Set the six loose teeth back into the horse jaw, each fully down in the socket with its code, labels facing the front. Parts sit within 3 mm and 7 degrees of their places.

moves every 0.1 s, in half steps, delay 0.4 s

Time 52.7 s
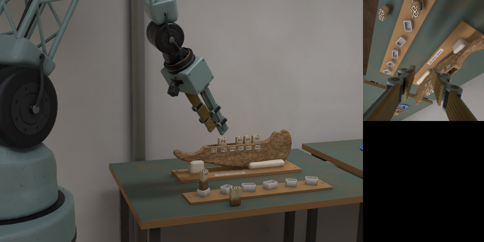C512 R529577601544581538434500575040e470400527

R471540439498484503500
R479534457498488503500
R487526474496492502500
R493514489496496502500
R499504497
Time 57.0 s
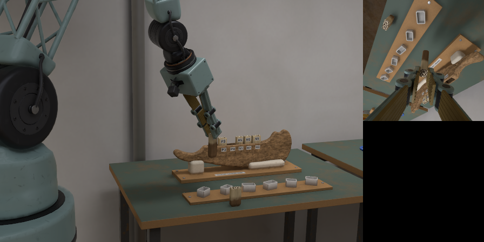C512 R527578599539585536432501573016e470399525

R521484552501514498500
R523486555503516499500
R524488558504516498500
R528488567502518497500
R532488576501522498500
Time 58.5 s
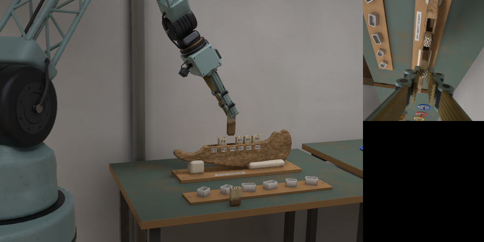C512 R545571642551584515470501595016e470417551

R500508500
R500520500
R502532501501500498500
R500538500
R500536500
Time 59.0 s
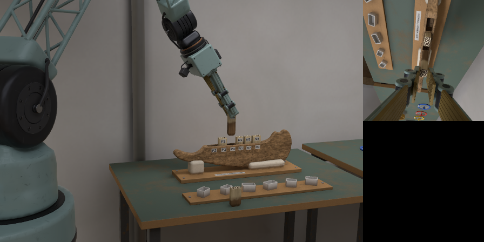C512 R545571642551584516470500595016e470417550

R500528500
R498526499
R498534499
R500540500
R502540501
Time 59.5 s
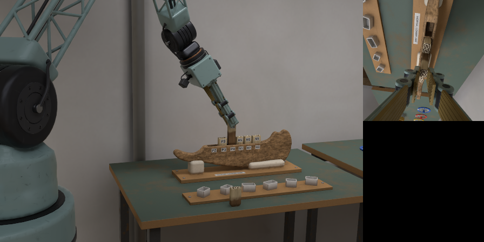C512 R545580642552584516470500595016e471421555

R500532500
R500524500500500500523
R500510500
hold
hold
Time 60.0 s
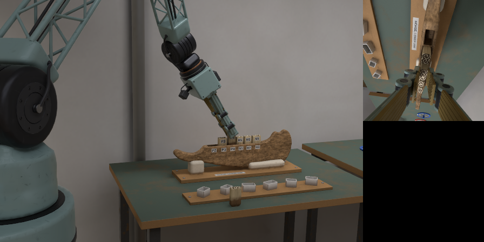C512 R545590642552584516470500595016e473426559

hold
hold
hold
hold
hold
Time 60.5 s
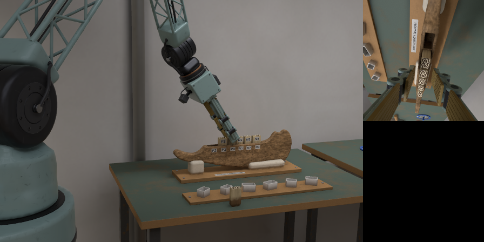C512 R545592642552584516470501595040e473428561

R497492498
R491480495
R485462486
R478450474
R475448448
R476456426
R481474406499500502500
R486494397
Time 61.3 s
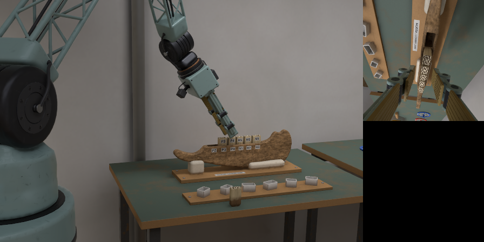C512 R543586640552584516469500595040e472424558

R491512395
R496524396497500501500
R499532395
R499536398
R500542401
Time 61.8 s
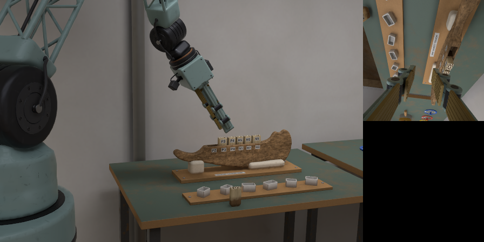C512 R537578617552584518469499595040e467410543

R503546400
R505548404
R507548409
R506546422
R505540440497500501500
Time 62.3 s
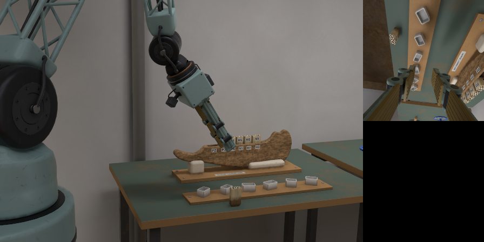C512 R536587589552583519468499595040e472406536

R505528459
R502518476
R501510491
hold
hold
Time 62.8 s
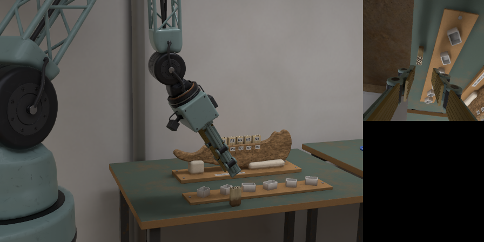C512 R538599569551584519467499594040e483411536

hold
R502506501
R504514500
R510526503
R514534504
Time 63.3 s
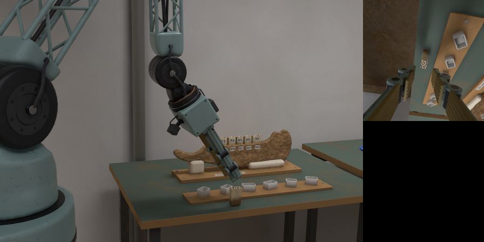C512 R538600567552584518468500595040e485413537

R514536504
R510530503
R505522503
R506514501
R504506500
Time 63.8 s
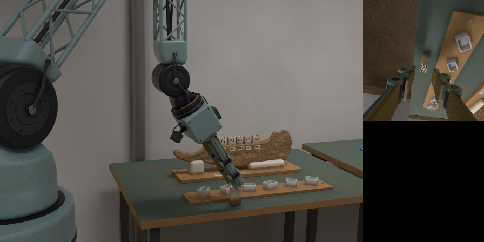C512 R541607567551584517468500595040e489417541

hold
R500500500
R500500500500500500460
hold
hold
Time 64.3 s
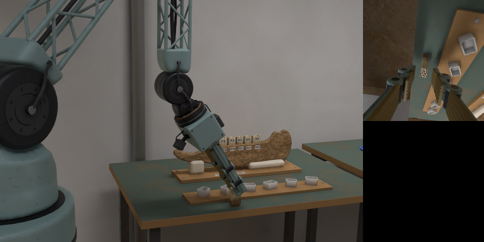C512 R542611568551584518468500595040e493423545

hold
hold
hold
hold
hold
R500490500
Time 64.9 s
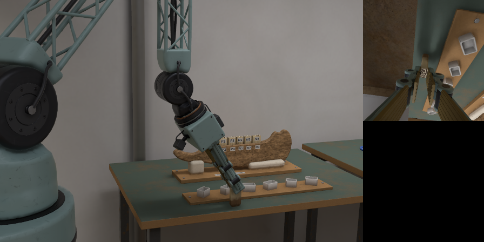C512 R542611568551584518468500595015e493423545

R499476502500498500500
R498460508500488500500
R496448519500476500500
R496446527500462500500
R494452534502452501500
R495462536502450501500
R494470534501452503500
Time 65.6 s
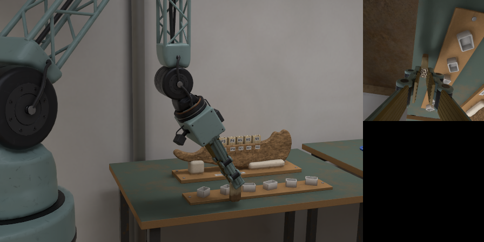C512 R542606569551584520464500593015e491418541

R495476532502454504500
R496480530503458502500
R496482527503460502500
R494484526502462501500
R497486526502464501500
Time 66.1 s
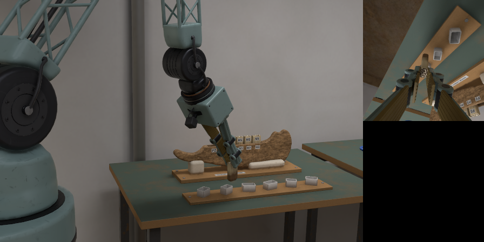C512 R540594578540584537430502571015e491408527

R497488526501466503500
R498490524501466503500
R496490523503466502500
R497490526503466502500
R495490525502466501500
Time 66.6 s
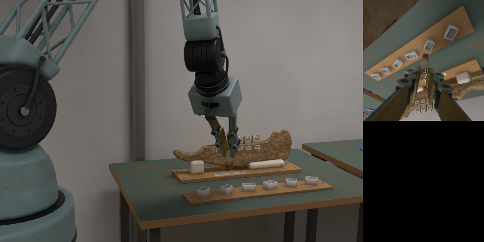C512 R539589585523584549409501541015e495405519

R497490526502466501500
R498490527502466501500
R497490526501464503500
R495490529502462501500
R495490532502460501500
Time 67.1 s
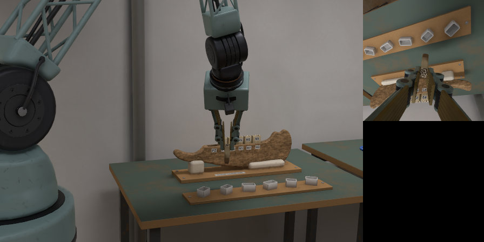C512 R538586592508584554401500514015e500406515

R495488536502454501500
R496488539500448500500
R495488541502446501500
R493490544502446501500
R493490544502446501500
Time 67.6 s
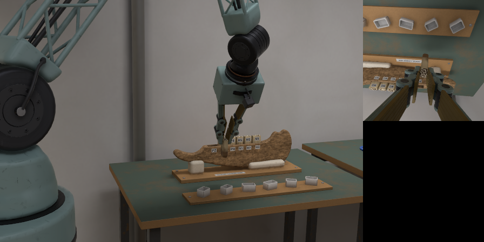C512 R537584599489584553402500479015e505410517

R493490544504446500500
R495490544504446500500
R494492545503446502500
R491494548502448501500
R491494548502448501500
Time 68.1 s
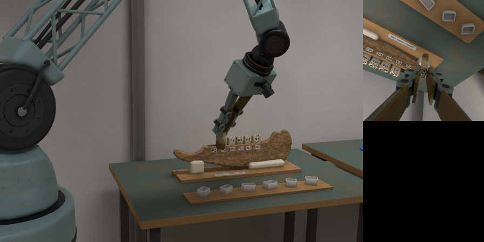C512 R536580612462585537428499430015e511420526

R489492547502446501500
R490496545502446501500
R490498545503448502500
R489498542503452502500
R491498536501460503500
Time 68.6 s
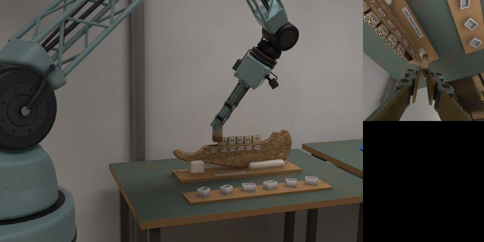C512 R534577624448584514473499404015e514435542

R490500529501468503500
R493504519502478501500
R494504510502488501500
R497502505
hold
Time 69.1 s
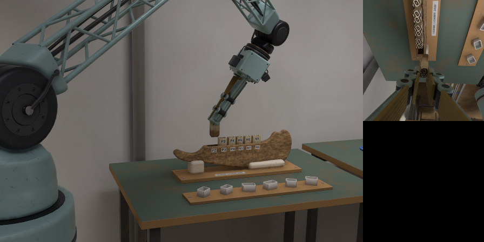C512 R532576635447584488520499402015e512454559

hold
R500510500
R500520500
R500532500
R500538500
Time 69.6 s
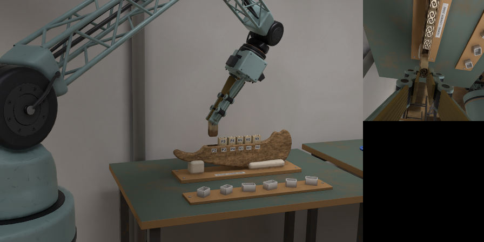C512 R531576637449584483531499405015e511459564

R500534500
R500526500
R500526500
R500532500
R500530500
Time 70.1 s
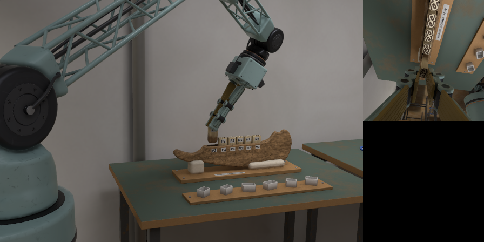C512 R531583637448584483531499405015e512462565

R500522500500500500525
R500510500
hold
hold
R500500500
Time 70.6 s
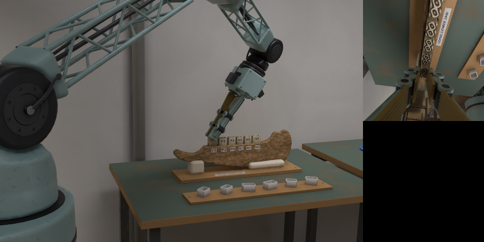C512 R531591637448584483531499405015e514467567

hold
hold
hold
R503492502
R508482502
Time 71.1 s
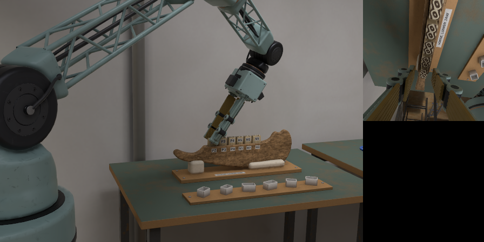C512 R531592637448584483531499405040e514467567

R512464503
R518448506
R521432508
R523424509
R521428508
R519444507
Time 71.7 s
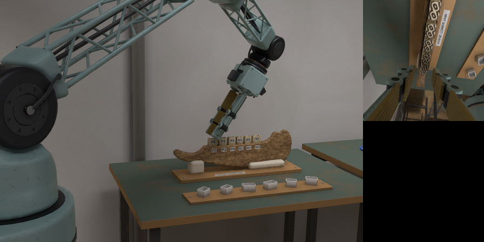C512 R533588638448584483531499405040e514466566

R516466505
R513484505
R507496504
hold
hold
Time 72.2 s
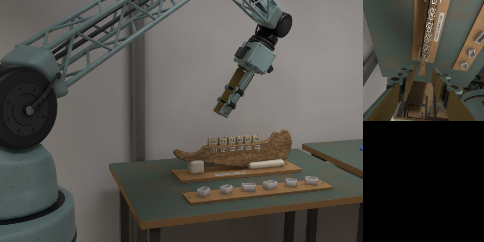C512 R539570640449584483531499405040e515463564

hold
hold
hold
hold
hold
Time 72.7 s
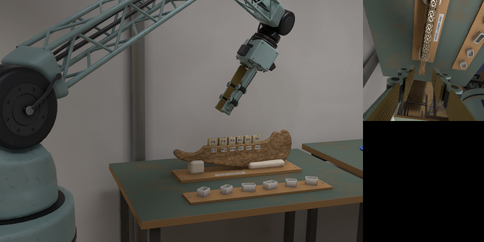C512 R541567640448584483531499405040e516465564

hold
hold
hold
hold
hold
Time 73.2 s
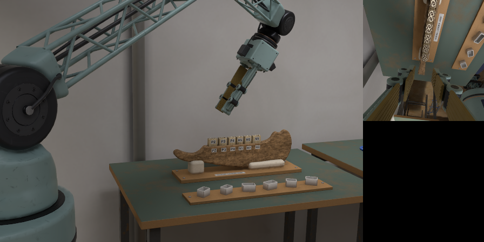C512 R541567640448584483531499405040e516465564

done
